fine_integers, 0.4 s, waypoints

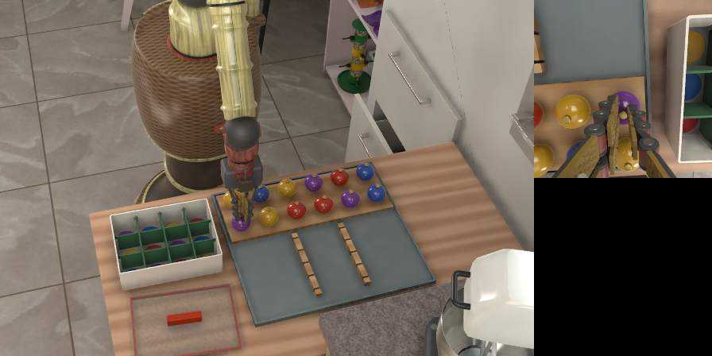R 568 -111 80, 0 1 -100, -20 -98 0, 10. Base. Camera 1717 -641 1557, -61 31 -73, 43 90 3
56771,-11107,7961,-31215,3086,60,987,0,0,0

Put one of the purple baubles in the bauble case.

56771,-11107,11961,-31225,3092,51,902,48,-23,0
